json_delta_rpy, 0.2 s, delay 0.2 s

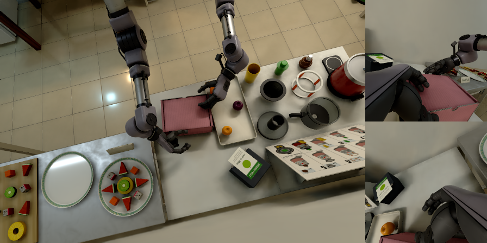R 556 -10 88, -31 82 -48, 83 -1 -55, 45, tips 15 17 124, 23 77 126, 5 77 125, -11 40 66, -27 37 60. L 382 73 107, 8 -82 -57, -99 0 -14, 57, tips 15 -10 124, 24 -83 125, 5 -82 125, -11 -40 66, -27 -37 60. Base. Camera 750 48 938, -31 -7 -95, 7 99 -10

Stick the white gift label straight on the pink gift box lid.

{"right": {"position": {"x": -1.4, "y": -4.4, "z": 16.7}, "rotation": {"roll": 3.0, "pitch": -7.3, "yaw": -0.4}, "grip": 0.50, "thumb": {"thumb_x": -0.3, "thumb_y": -1.0, "thumb_z": 0.0}}, "left": {"position": {"x": -0.8, "y": 0.8, "z": 16.5}, "rotation": {"roll": -0.9, "pitch": 1.7, "yaw": 0.0}, "middle": {"middle_x": 0.0, "middle_y": -1.2, "middle_z": 0.0}}}
